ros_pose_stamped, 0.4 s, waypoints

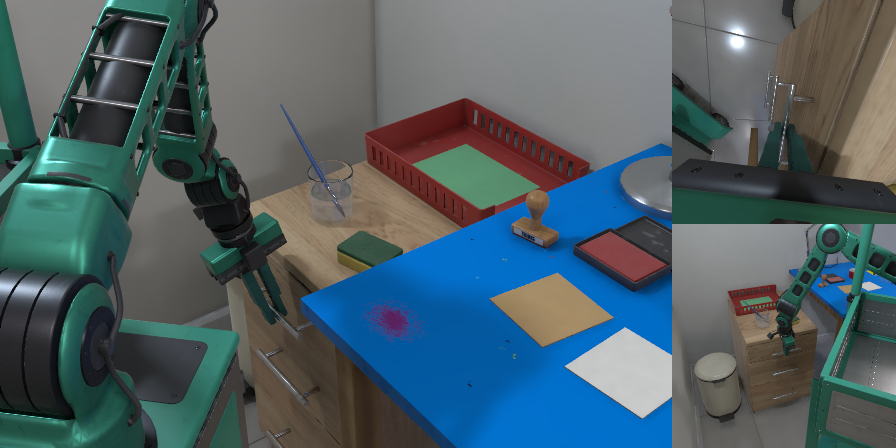R 282 554 23, 26 8 -96, 67 70 24, 12. Camera 680 -633 1013, -19 81 -55, 98 20 -4
pose: {position: {x: 0.2821, y: 0.5545, z: 0.0232}, orientation: {x: 0.377, y: 0.916, z: 0.086, w: 0.109}}
gripper: {position: 0.0120}

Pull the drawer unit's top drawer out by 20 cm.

pose: {position: {x: 0.1868, y: 0.4589, z: 0.0230}, orientation: {x: 0.373, y: 0.917, z: 0.085, w: 0.110}}
gripper: {position: 0.0000}
